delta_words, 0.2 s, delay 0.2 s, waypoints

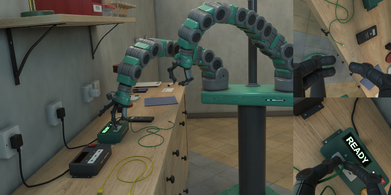R -170 404 1323, -35 93 -9, -70 -19 69, 45, tips 0 -10 143, 12 96 134, -12 7 144. L 125 270 1453, -25 93 26, -71 -36 60, 22, tips 0 20 130, 12 -19 130, -12 -19 131. Camera 1279, -2 22 98, 100 8 0

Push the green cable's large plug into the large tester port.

R down 1 tipaway 0 close 15t500504501i500500500m500490501 L left 1 tipaway 1 tipright 1 close 1t500500500i500500500m500501500
